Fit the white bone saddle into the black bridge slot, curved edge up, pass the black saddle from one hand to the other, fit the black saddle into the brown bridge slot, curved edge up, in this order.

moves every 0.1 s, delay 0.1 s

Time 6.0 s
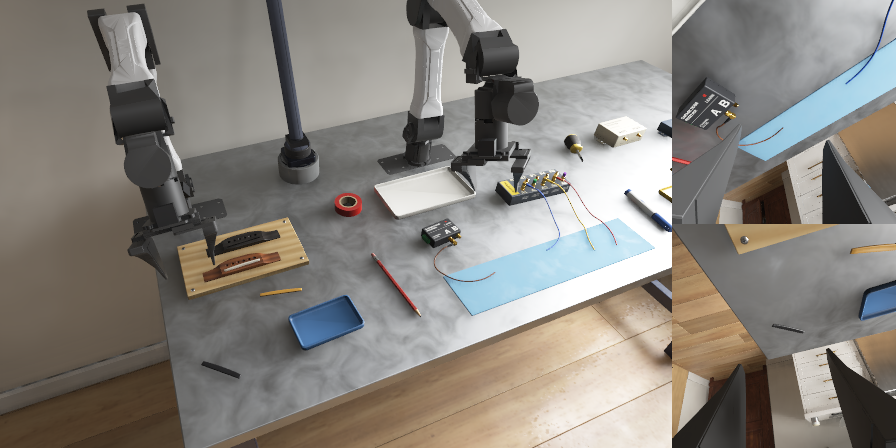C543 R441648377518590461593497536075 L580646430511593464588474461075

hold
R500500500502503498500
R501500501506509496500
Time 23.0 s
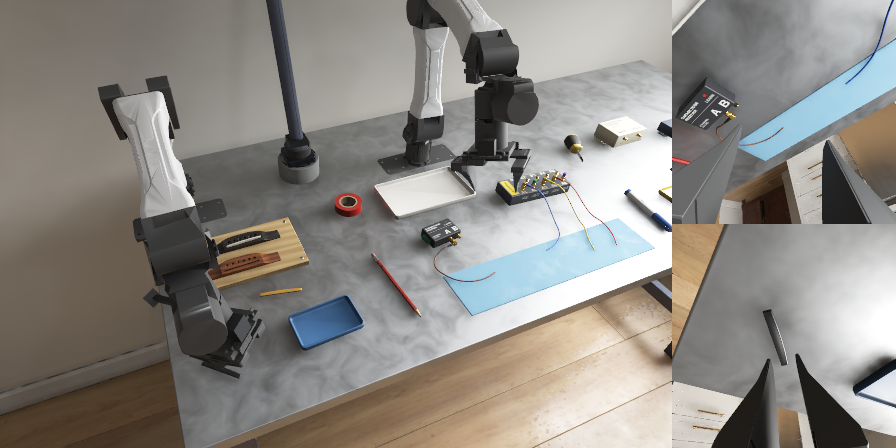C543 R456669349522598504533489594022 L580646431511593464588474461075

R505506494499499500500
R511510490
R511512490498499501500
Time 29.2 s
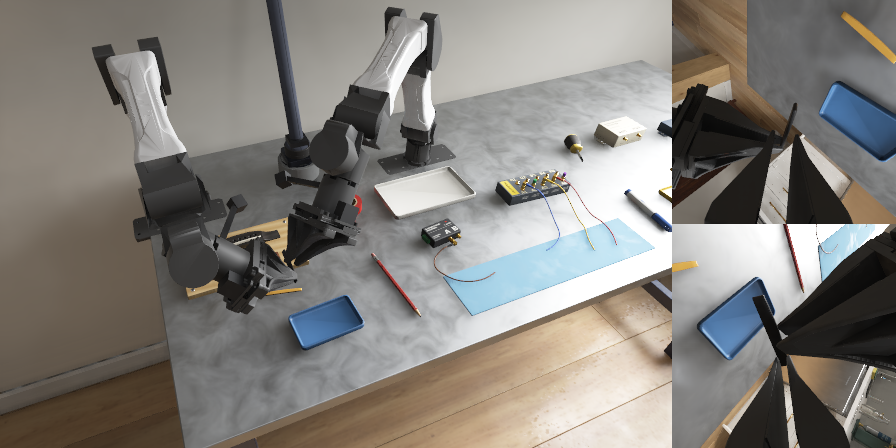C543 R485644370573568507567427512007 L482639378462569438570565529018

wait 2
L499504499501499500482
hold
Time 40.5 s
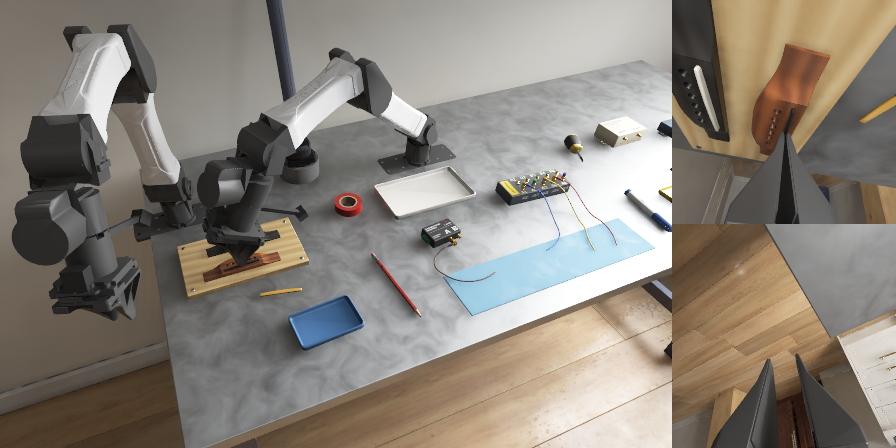C543 R425643352502597475600499506022 L453665402453587483540504409002

L500507505
L501505504501501498500
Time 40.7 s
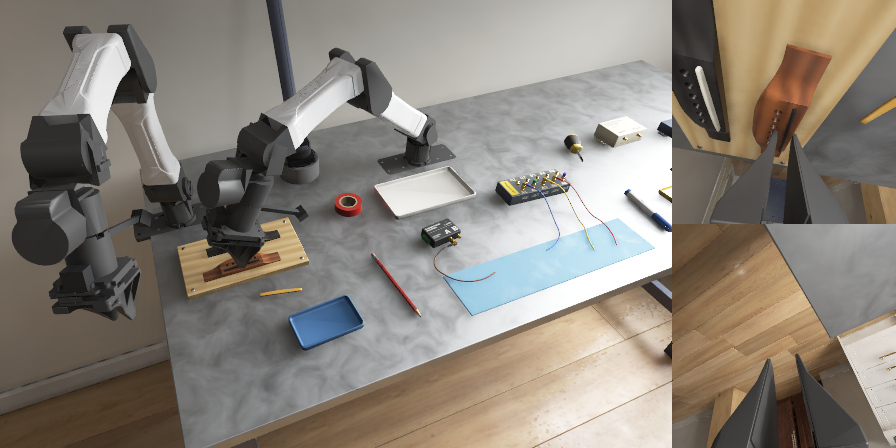C543 R425643352502597475600499506022 L453665403452586483540504409014

L504497503
L507485505
L516465510
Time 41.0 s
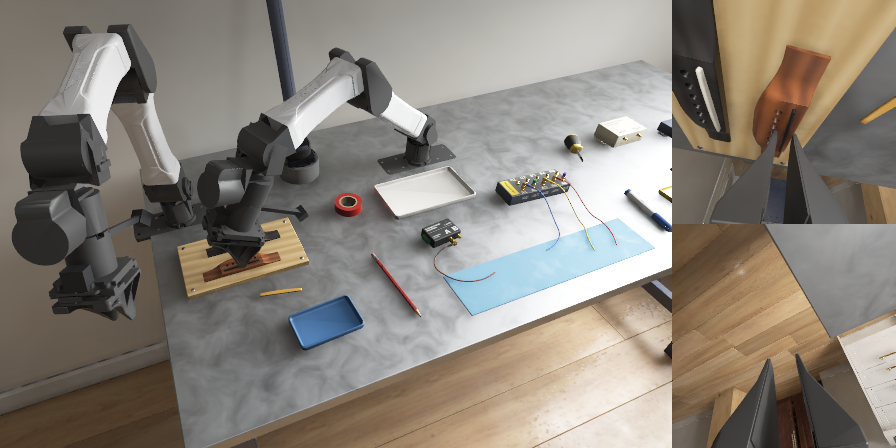C543 R425643352502597475600499506022 L454665403453587483540504409014

L524448513499501501500
L525448511
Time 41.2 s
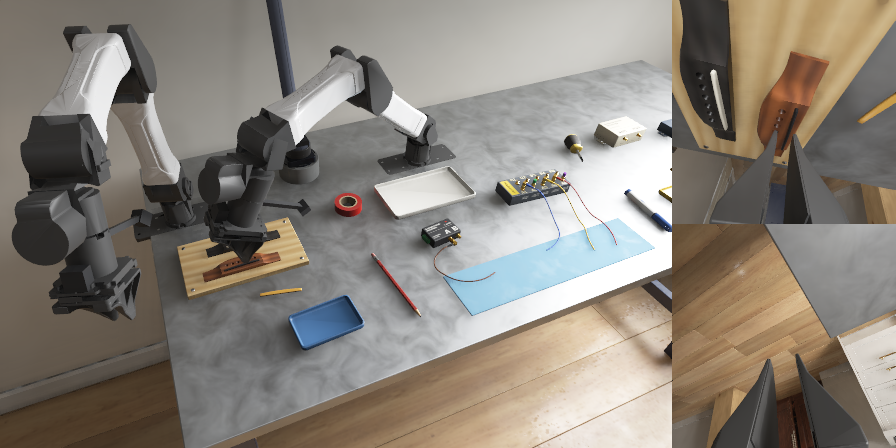C543 R425643352502597475600499506022 L456661404455588485540505409014

L519463507
L511485504
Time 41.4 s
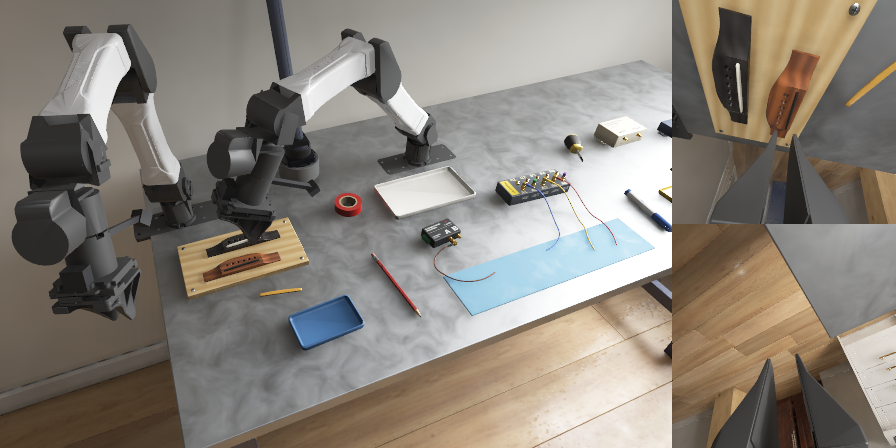C543 R425643352502597475600499506022 L461651407453587484540505408014

hold
hold
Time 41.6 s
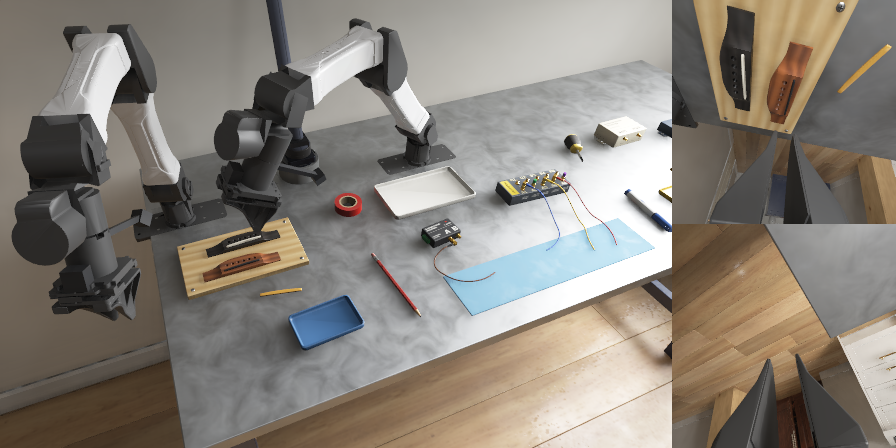C543 R425643352502597475600499506022 L463646407452586483540504408014

hold
L502499502
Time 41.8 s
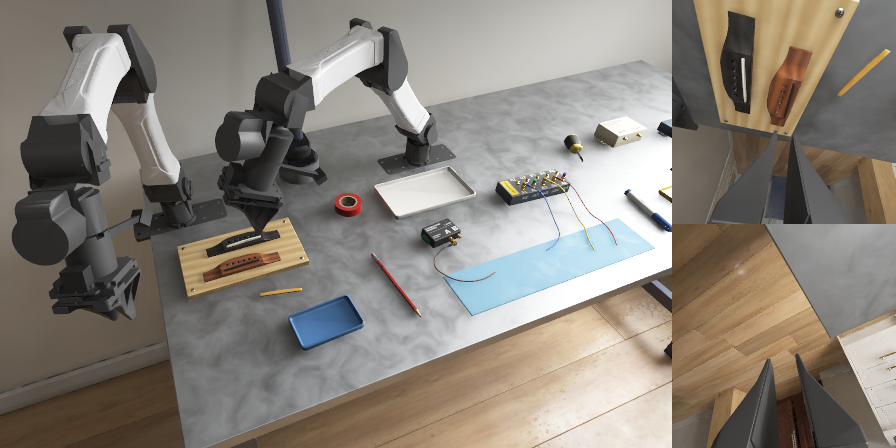C543 R425643352502597475600499506022 L464647407453587483540504408014

hold
hold
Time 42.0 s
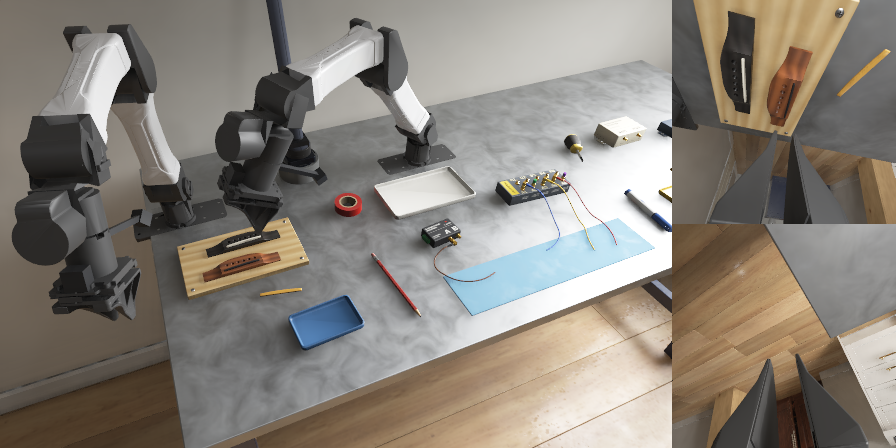C543 R425643352502597475600499506022 L463647408453587483540504408014

hold
hold
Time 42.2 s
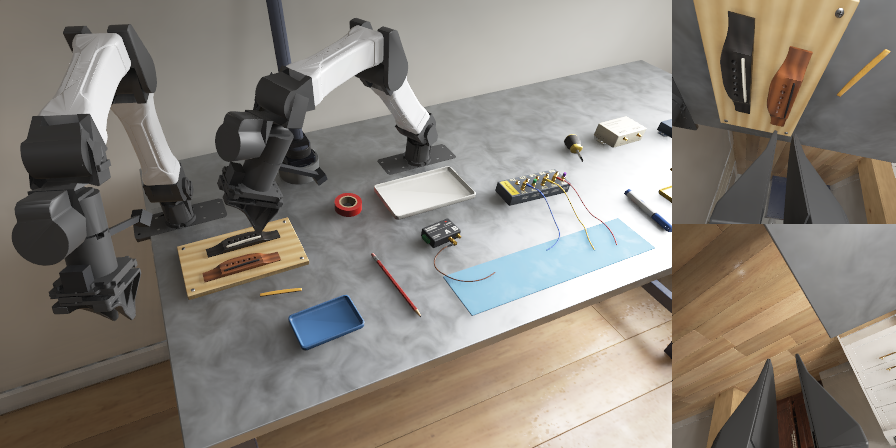C543 R425643352502597475600499506022 L463647407453587483540504408014

hold
hold
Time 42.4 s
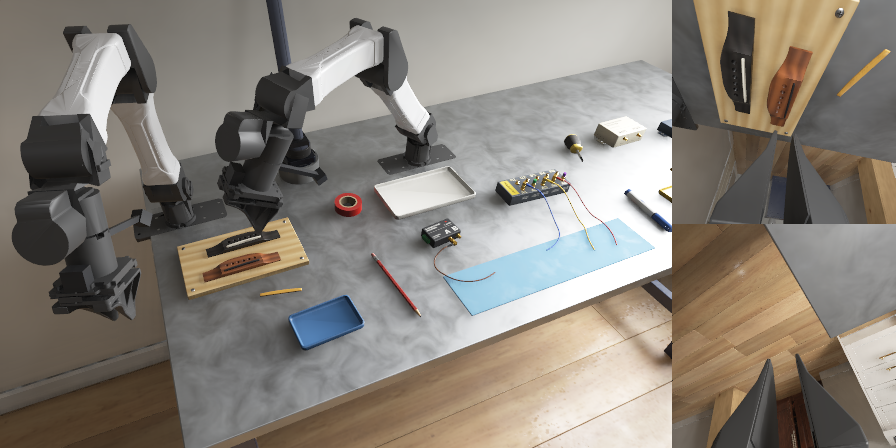C543 R425643352502597475600499506022 L464647407453587483540504408014

done
